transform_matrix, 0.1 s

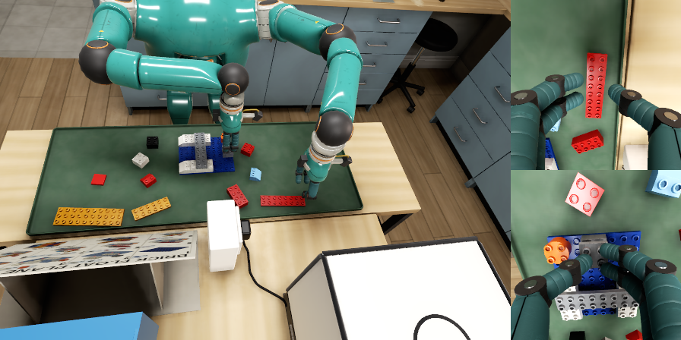R 482 62 63, 1 0 -100, 100 0 1, 7, tips 0 -12 145, 12 12 146, -12 12 146. L 658 243 93, 0 0 -100, 100 -9 0, 25, tips 0 22 145, 12 -21 147, -12 -21 147. Base. Camera 1027 -29 778, -52 18 -83, 15 98 12
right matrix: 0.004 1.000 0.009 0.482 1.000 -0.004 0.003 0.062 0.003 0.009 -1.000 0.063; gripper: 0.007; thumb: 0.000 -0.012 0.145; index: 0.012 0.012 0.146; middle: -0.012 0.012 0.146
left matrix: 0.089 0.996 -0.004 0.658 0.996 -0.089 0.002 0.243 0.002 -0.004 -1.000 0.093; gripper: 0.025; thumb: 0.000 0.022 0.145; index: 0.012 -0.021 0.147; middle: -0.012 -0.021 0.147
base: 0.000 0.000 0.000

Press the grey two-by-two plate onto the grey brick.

right matrix: 0.001 1.000 0.012 0.482 1.000 -0.001 -0.002 0.062 -0.002 0.012 -1.000 0.061; gripper: 0.000; thumb: 0.000 0.012 0.132; index: 0.012 -0.007 0.137; middle: -0.012 -0.007 0.137
left matrix: 0.090 0.996 -0.004 0.658 0.996 -0.090 0.002 0.243 0.002 -0.004 -1.000 0.093; thumb: 0.000 0.022 0.146
